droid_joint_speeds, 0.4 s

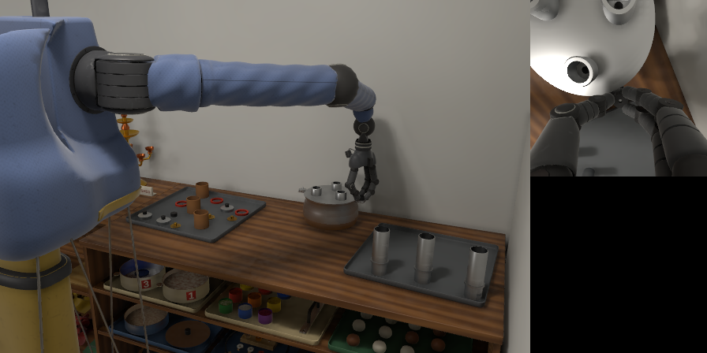R joints 86 43 -104 55 -74 6 135, 928 -560 135, 1 0 -100, 85 -52 1, 12, tips 0 -18 176, 15 15 177, -15 17 177. Torso joints 822. Base. Camera -838 -1066 823, 84 43 -32, 46 -89 -1

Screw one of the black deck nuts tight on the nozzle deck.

[-0.07, 0.00, 0.17, -0.04, -0.08, -0.11, 0.69, 1.00, 0.000, 0.000, 0.000, 0.000, 0.000, 0.000, 0.000, 0.000, 0.000, 0.000, 0.000, 0.000, 0.000]
